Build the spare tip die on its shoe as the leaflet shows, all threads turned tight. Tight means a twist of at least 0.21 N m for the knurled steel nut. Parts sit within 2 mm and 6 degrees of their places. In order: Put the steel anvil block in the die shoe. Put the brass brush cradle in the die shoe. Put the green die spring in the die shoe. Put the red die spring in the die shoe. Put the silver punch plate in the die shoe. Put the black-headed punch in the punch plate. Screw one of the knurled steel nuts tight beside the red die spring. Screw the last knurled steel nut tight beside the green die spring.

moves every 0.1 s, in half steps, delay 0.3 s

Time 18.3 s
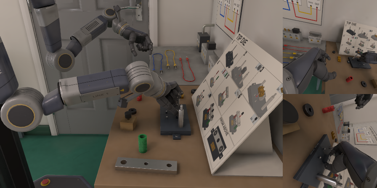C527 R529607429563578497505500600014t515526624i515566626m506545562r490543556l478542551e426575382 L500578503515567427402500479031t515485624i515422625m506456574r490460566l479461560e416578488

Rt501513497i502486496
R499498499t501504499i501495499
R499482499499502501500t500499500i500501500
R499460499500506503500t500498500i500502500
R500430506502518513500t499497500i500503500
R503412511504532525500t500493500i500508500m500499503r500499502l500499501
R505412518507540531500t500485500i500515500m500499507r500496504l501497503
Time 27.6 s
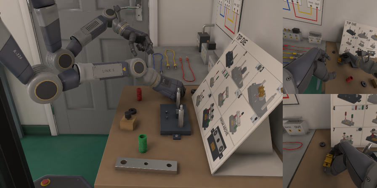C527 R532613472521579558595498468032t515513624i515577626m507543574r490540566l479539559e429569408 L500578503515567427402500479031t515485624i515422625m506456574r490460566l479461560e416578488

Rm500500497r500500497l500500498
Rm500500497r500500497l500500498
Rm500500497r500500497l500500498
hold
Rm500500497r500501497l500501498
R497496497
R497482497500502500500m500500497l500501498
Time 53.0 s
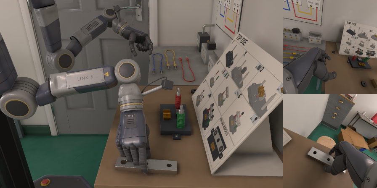C527 R502612373521598497487500401026t515519624i516574625m506544574r490540566l479539559e417575399 L500578503515567427402500479031t515485624i515422625m506456574r490460566l479461560e416578488

Rt500504500i500501500
Rt500500501i500502500
Rt500504500i501493499m500500499
Rt501511497i502486497m500500497r500500497l501501498
Rt501517495i502481495
Ri502483496m500500497r500500497l501501497
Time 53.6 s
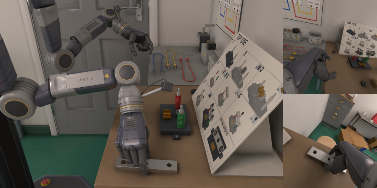C527 R502613373521598497487500401021t515522624i515572625m506544574r490540566l479539559e417576399 L500578503515567427402500479031t515485624i515422625m506456574r490460566l479461560e416578488

R499494499t501517496m500500497r500500497
R497478500500498500500m500500497l500500498
R499458501500492500500m500500497r500500497l500500498
R503436508500478500500
R509420517500464500500t502517496m500500497r500501497l500501498
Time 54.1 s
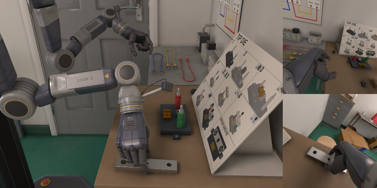C527 R502612373521598497487500401018t515523624i516569625m507544570r490540562l479540556e417576399 L500578503515567427402500479031t515485624i515422625m506456574r490460566l479461560e416578488

R514422529500456500500
R520434538500454500500m500500497r500501498l500501498
R524448544500454500500
R526460549501454499500
R527470550501454499500m500501499r500501499l500501499
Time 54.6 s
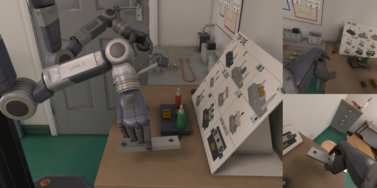C527 R504596377520598502512500401018t515523624i516569625m507544565r490541558l478541553e417576399 L500578503515567427402500479031t515485624i515422625m506456574r490460566l479461560e416578488

R527478550500454500500
R527482550500454500500
R527486550501454499500e510494512
R529486551501454499500
R527488553500454500500
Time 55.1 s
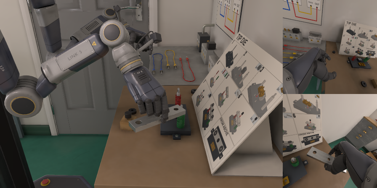C527 R511586391517598511553500415019t515523624i516569625m507545563r490542556l478542551e420575400 L500578503515567427402500479031t515485624i515422625m506456574r490460566l479461560e416578488

R529488554500454500500
R529488557501454499500
R532488560501454499500
R535492563500454500500
R538500568500456500500
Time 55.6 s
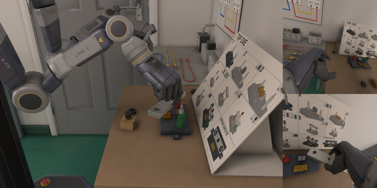C527 R519583406510598517585500447019t515524624i516569625m507545563r490542556l478542551e424573403 L500578503515567427402500479031t515485624i515422625m506456574r490460566l479461560e416578488

R536508570501460499500
R524520547501472499500
R511528524501484499500
R502518507501492499500
R497504500t503516496r499501499
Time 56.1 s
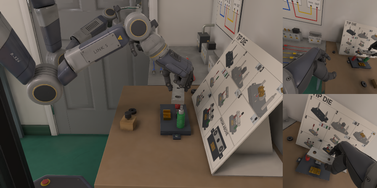C527 R529583425502598520599501487019t515524624i516569625m507545563r490542556l478542551e433568406 L500578503515567427402500479031t515485624i515422625m506456574r490460566l479461560e416578488

hold
hold
R499498499
hold
hold
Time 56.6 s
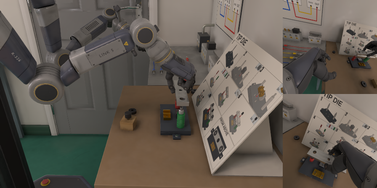C527 R531587428501598521600500495019t516523624i516569625m507545563r490543556l478542551e434568406 L500578503515567427402500479031t515485624i515422625m506456574r490460566l479461560e416578488

R496502499500500497500
R494506497501500496500
R494510497501500496500
R497508500500500497500
R497508500
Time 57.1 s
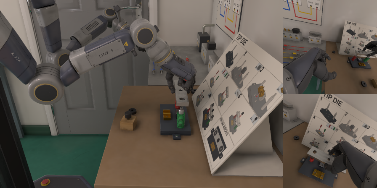C527 R531587428502598521600499494019t516523624i516569625m507545563r489543556l478542551e433568405 L500578503515567427402500479031t515485624i515422625m506456574r490460566l479461560e416578488

R499510499
R499510499
R497508497
R497508497
R499508499
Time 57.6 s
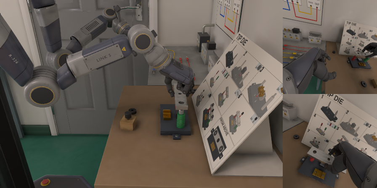C527 R531590428504598521600497495019t516523624i516569625m507545563r489543556l478542551e431570404 L500578503515567427402500479031t515485624i515422625m506456574r490460566l479461560e416578488

R499508499
R497508500
R497510500
R499510499
R499508499
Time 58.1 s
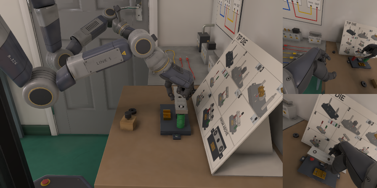C527 R531593428504598521600497495019t516523624i516569625m507545563r489543556l478542551e430570404 L500578503515567427402500479031t515485624i515422625m506456574r490460566l479461560e416578488

R497504497
R497504497
hold
Rt500516496
R499498499
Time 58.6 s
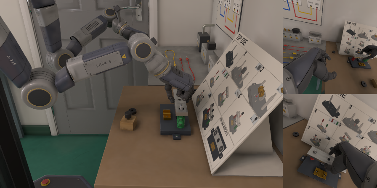C527 R531596428504598521600497495019t516523624i516569625m507545563r489543556l478542551e429571403 L500578503515567427402500479031t515485624i515422625m506456574r490460566l479461560e416578488

hold
hold
hold
hold
hold
Rt501508499i501491498
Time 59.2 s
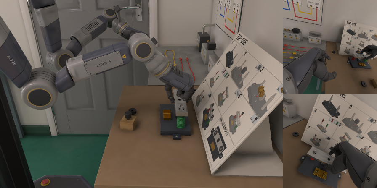C527 R531596428504598521600497494019t516523624i516569625m507545563r489543556l478542551e430571403 L500578503515567427402500479031t515485624i515422625m506456574r490460566l479461560e416578488

R497494500t501500500i500499500
R496480499t500499500i500502500
R491464497504502498500t500498500i500503500
R462456491514508500500t500497500i500503500
R429464483524514501500t500495500i500506500m500499504r500499504l501498502
R404480476532518497500m500500506l500499503
R394498475539522496500t499498500m500500506r500498507l501498506
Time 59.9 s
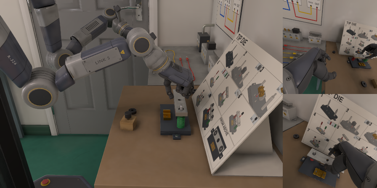C527 R529590428505597523600497493022t516521624i516572626m507545563r489543556l478542551e430570404 L501578503515567427402500479031t515485624i515422625m506456574r490460566l479461560e416578488

R393510474542522493500m500500506l500499504
R396518474541522492500i499500500m500499505r500501503l500500502
R402528476538520492500r500500502l500500502
R410536482532518492500r500500502
R439540489522512494500m500500501r500499502
